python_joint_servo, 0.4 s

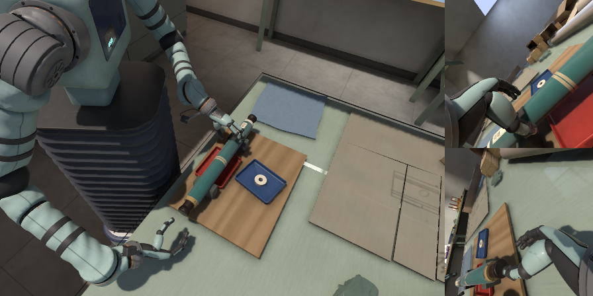R joints -31 15 20 91 121 -67 44, 235 -348 60, 50 87 1, 61 -35 -71, 46, tips 13 11 104, 18 68 105, 3 71 105. L joints 23 21 -67 102 -10 -58 79, 382 -44 94, 37 -21 -90, -79 45 -43, 64, tips 13 -1 104, 18 -78 105, 4 -77 105. Torso joints 328. Base. Camera 336 -618 753, 2 63 -78, 100 1 3
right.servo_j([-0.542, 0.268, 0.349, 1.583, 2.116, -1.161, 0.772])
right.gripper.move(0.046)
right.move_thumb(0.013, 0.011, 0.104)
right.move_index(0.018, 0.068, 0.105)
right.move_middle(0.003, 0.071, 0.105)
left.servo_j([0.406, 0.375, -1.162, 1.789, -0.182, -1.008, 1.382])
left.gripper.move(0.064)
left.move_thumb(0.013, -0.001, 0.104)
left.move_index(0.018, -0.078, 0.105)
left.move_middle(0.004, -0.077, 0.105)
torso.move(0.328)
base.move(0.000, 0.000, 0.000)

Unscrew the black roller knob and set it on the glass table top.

right.servo_j([-0.576, 0.358, 0.218, 1.698, 1.971, -1.090, 1.133])
right.gripper.move(0.044)
right.move_thumb(0.012, 0.011, 0.104)
right.move_middle(0.003, 0.068, 0.105)
left.servo_j([0.405, 0.354, -1.169, 1.692, -0.250, -0.928, 1.412])
left.gripper.move(0.052)
left.move_thumb(0.013, -0.010, 0.104)
left.move_index(0.018, -0.069, 0.105)
left.move_middle(0.004, -0.069, 0.105)
torso.move(0.329)
